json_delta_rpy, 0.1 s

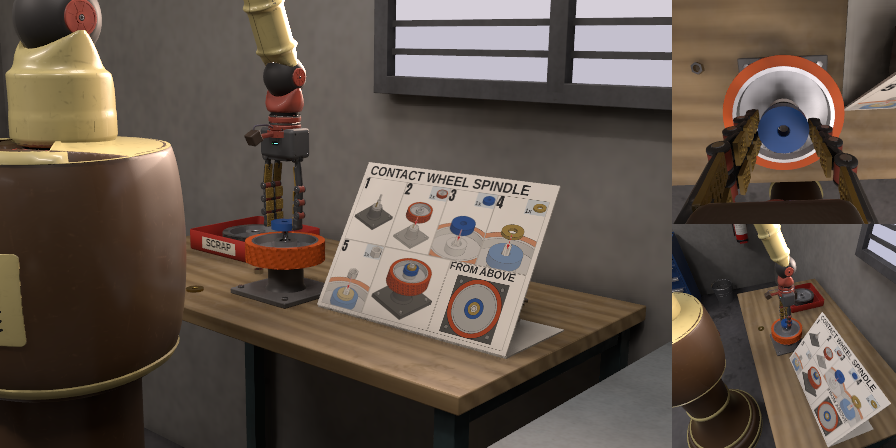R 499 -160 156, 0 0 -100, -37 -93 0, 54. Base. Camera -1100 -894 512, 91 36 -21, 36 -93 0

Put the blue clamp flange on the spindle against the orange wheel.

{"arm": {"position": {"x": -0.4, "y": 0.1, "z": -1.9}, "grip": 0.34}}
